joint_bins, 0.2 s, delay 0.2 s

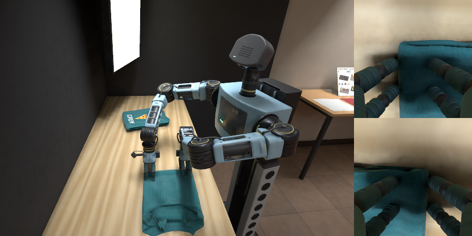R joints 80 41 -106 98 -99 60 -19, 460 -131 19, 3 15 -99, -20 -97 -15, 34, tips 18 -25 131, 19 25 131, -19 25 131, -19 -25 131. L joints 80 -11 -112 93 79 -80 5, 279 -90 23, 4 15 -99, 20 97 16, 33, tips 19 25 131, 19 -25 131, -19 -25 131, -19 25 131. Torso joints 694. Base. Camera 606 632 778, -31 -82 -48, -94 33 4

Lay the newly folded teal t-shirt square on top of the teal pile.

128 128 128 128 128 127 127 13 128 130 128 128 125 127 128 125 127 128 131 127 128 128 128 127 128 128 128 2 128 126 128 128 130 128 128 130 128 128 126 128 128 128 128 128
